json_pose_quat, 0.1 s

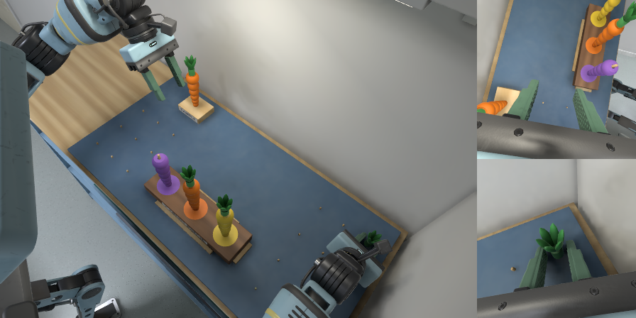R 859 -279 29, 80 16 -58, 19 -98 -1, 29. L 572 201 244, 16 -44 -88, -93 -36 1, 52. Base. Camera 449 -342 774, 27 47 -84, 88 -47 3
{"right": {"position": [0.859, -0.279, 0.029], "rotation": [0.047, -0.884, -0.083, -0.459], "gripper": 0.029}, "left": {"position": [0.572, 0.201, 0.244], "rotation": [0.141, 0.800, -0.549, 0.196], "gripper": 0.052}, "base": [0.000, 0.000, 0.000]}

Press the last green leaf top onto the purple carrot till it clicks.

{"right": {"position": [0.858, -0.279, 0.029], "rotation": [0.047, -0.884, -0.083, -0.458], "gripper": 0.000}}
